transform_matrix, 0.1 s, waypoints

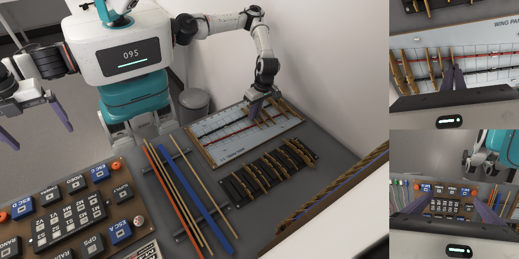R 270 -316 1052, 0 0 -100, 0 100 0, 128. L 347 424 834, 1 0 -100, 4 -100 0, 7. Base. Camera 799 -117 1535, -56 30 -77, 47 88 1
right matrix: -1.000 0.000 0.000 0.270 0.000 1.000 0.000 -0.316 0.000 0.000 -1.000 1.052; gripper: 0.128
left matrix: 0.999 0.042 0.005 0.347 0.042 -0.999 0.000 0.424 0.005 0.000 -1.000 0.834; gripper: 0.007
base: 0.000 0.000 0.000

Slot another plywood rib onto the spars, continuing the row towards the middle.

right matrix: -1.000 0.000 0.000 0.269 0.000 1.000 0.000 -0.315 0.000 0.000 -1.000 1.051
left matrix: 0.999 0.047 0.001 0.347 0.047 -0.999 -0.005 0.424 0.000 0.005 -1.000 0.834; gripper: 0.013
